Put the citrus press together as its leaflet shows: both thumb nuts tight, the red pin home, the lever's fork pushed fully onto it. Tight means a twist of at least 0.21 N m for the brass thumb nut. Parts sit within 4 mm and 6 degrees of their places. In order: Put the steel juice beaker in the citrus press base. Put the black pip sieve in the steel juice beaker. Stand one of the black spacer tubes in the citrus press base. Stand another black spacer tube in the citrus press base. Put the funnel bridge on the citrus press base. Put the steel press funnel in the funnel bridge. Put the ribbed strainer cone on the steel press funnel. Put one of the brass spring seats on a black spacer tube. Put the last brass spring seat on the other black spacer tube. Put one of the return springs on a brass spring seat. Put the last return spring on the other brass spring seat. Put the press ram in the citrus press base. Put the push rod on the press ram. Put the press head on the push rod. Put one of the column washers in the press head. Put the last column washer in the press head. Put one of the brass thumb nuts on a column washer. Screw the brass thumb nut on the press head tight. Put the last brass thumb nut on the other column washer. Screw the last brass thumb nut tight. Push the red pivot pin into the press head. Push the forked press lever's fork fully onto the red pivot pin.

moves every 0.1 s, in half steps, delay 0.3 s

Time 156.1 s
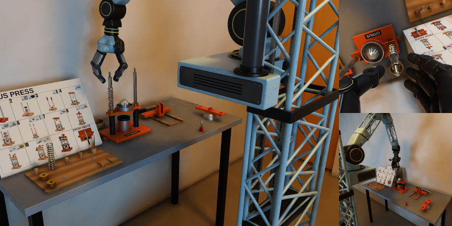C520 R437585609491600497410490458040t500467676i530531679m500531678r470530678e508427578

R465456435
R456478414500500497500
R452492403
R447496402
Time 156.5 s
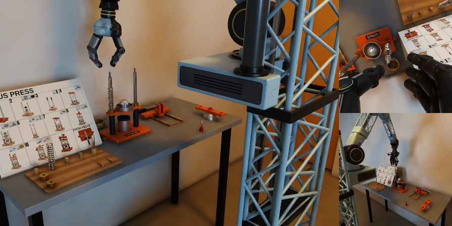C520 R434569603491600497410490458040t500467676i530531679m500531678r470530678e515419570

R450498402e466502451
R450498402500498497500e466504451
R448500401
R452502403
